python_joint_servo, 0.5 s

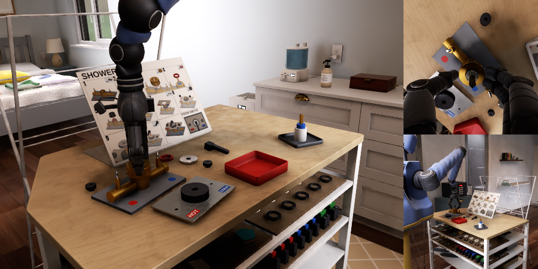R joints 116 -6 -143 87 -35 29 -126, 783 111 82, 0 0 -100, 66 -75 0, 53, tips 0 -38 176, 15 39 178, -15 37 178. Torso joints 742. Camera 233 694 420, 50 -80 -33, -85 -52 -4
arm.servo_j([2.023, -0.104, -2.489, 1.527, -0.617, 0.497, -2.203])
arm.gripper.move(0.053)
arm.move_thumb(0.000, -0.038, 0.176)
arm.move_index(0.015, 0.039, 0.178)
arm.move_middle(-0.015, 0.037, 0.178)
torso.move(0.742)

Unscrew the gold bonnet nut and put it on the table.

arm.servo_j([1.948, -0.025, -2.333, 1.504, -0.822, 0.432, -1.507])
arm.gripper.move(0.058)
arm.move_thumb(0.000, -0.041, 0.176)
arm.move_index(0.015, 0.040, 0.178)
arm.move_middle(-0.015, 0.040, 0.178)
